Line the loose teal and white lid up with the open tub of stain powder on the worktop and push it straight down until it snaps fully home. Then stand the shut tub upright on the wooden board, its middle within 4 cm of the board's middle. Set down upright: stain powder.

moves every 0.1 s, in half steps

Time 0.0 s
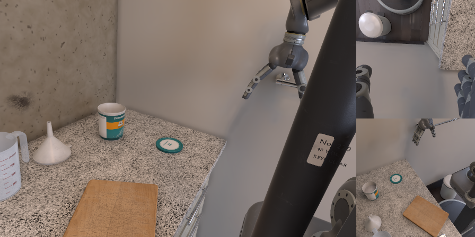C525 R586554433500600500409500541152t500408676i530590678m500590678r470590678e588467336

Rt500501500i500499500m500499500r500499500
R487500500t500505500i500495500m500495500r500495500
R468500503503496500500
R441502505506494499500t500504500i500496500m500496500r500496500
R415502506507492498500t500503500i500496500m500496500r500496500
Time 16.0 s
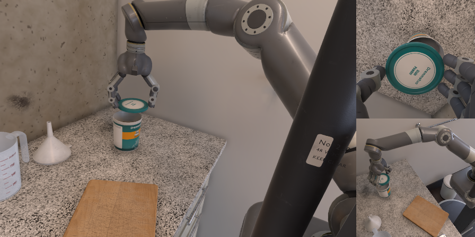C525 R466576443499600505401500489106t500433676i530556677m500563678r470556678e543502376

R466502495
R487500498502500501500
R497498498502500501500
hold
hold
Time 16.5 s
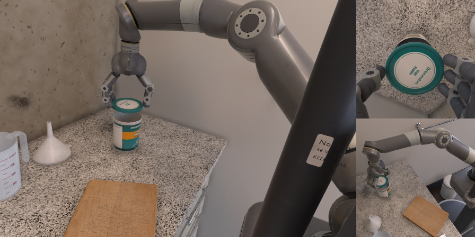C525 R462576442498600506401499490106t500433676i530556677m500563678r470556678e539504376

R504514495506500502500
R507526488512500501500
R506526482512500501500
R502524487509500502500
R502524494504500501500
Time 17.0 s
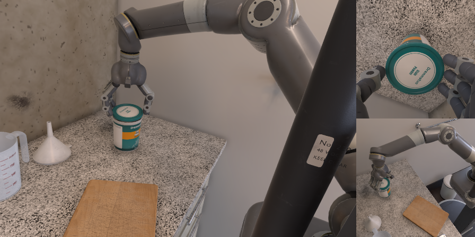C525 R463583440497599514401499489106t500433676i530556677m500563678r470556678e543498373

R500518500
R500508507
R500504513
R499504512491500498500
R500508507481500498500
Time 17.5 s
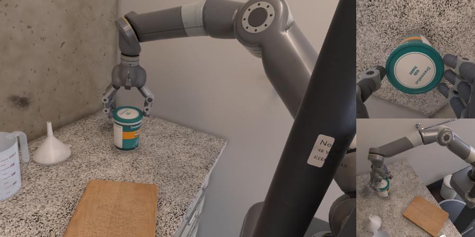C525 R462585442498600509401499490106t500433676i530556677m500563678r470556678e542501375

R501512506481500498500
R502510504486500499500
R500504500493500500500i500497500
hold
hold
hold
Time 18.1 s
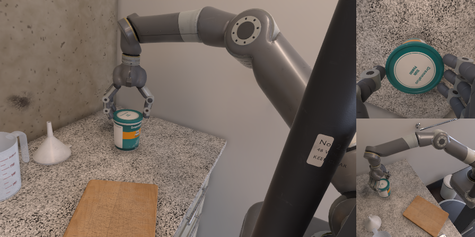C525 R463586442498600501401498490106t500434676i530556678m500563678r470555678e539508379

R500500500500500497500t500502500i500499500m500499500
R500498500t500501500i500501500m500500501r500499500
R501498498t500498500i500502500m500502500r500502500
R503500500498500499500t500497500i500503500m500503500r500503500
R503510500t500496500i500504500m500504500r500505500
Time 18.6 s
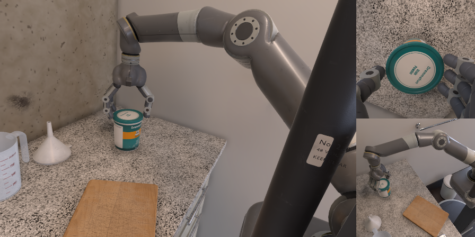C525 R463586442500600500401500490109t500432676i530557678m500564678r470556678e539508379

R501524498t500493500i500511500m500508500r500512500
R501540498i500513500m500507500r500513500
R502550501t500497500i500510500m500503500
R502556501
R500554500t500501500
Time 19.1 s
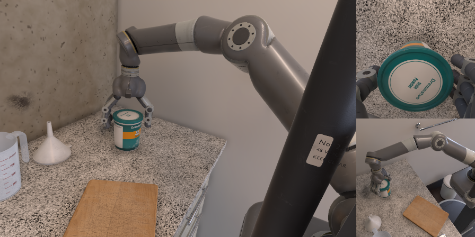C525 R463598442500600500401500490121t500427676i530570678m500571678r470570678e539511381

R498544499
R501536498
R501532498
R500530500
R500542500
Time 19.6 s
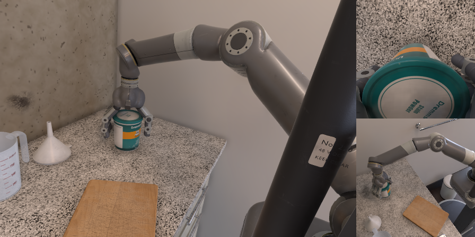C525 R463606442500600500401500490122t500427675i530571678m500572677r470570678e538514382

R501550498m500497501
R501552498
Rt500504502m500494502
Rt500505502m500492502
Rt500507502
R501544498t500505502i500495500m500494502r500495500
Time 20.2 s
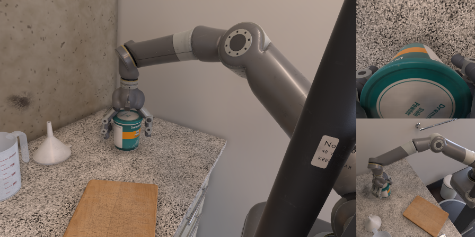C525 R463606442500600501401500490129t500422674i530571678m500575677r470570678e537515382

R501518498t500504502i500487500m500496502r500487500
R501492498i500487500r500487500
R498474499t500503501i500487500r500487500
R498460499t500503501i500500501r500500501
R500468500t500508501i500499500m500495500r500499500
